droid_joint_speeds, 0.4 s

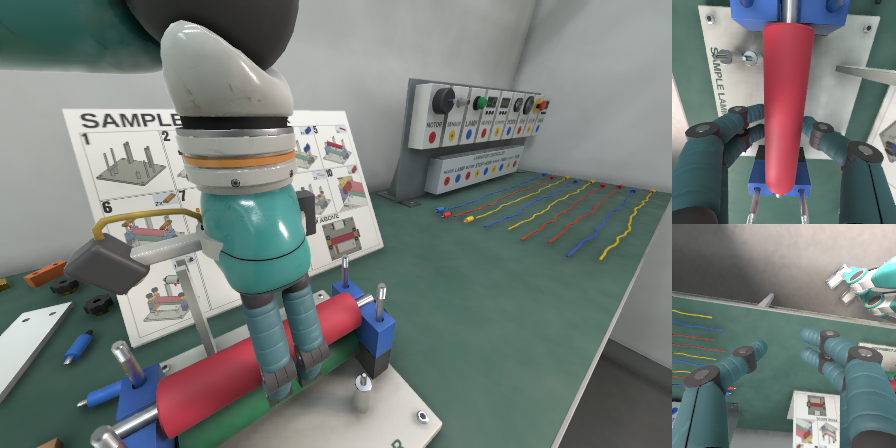R joints 136 96 -123 110 112 -83 -104, 388 -382 276, 0 0 -100, -71 70 0, 34, tips 0 -26 145, 12 25 147, -12 25 147. L joints 81 41 -74 120 -101 88 128, 333 53 84, -1 0 -100, 83 56 0, 31, tips 0 24 145, 12 -24 146, -12 -24 146. Torso joints 480. Base. Head 0 26. Camera 200 0 266, 90 0 -44, 0 -100 0

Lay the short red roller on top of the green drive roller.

[0.00, 0.00, 0.00, 0.00, 0.00, 0.00, 0.00, 0.73, 0.000, 0.000, 0.000, 0.000, 0.000, 0.000, 0.000, 0.000, 0.000, -0.02, -0.01, -0.02, -0.01, -0.03, -0.01, -0.01, 0.72, 0.000, 0.084, 0.038, 0.000, -0.077, 0.028, 0.000, -0.073, 0.026, 0.000, 0.000, 0.000, 0.000, 0.00, 0.00]
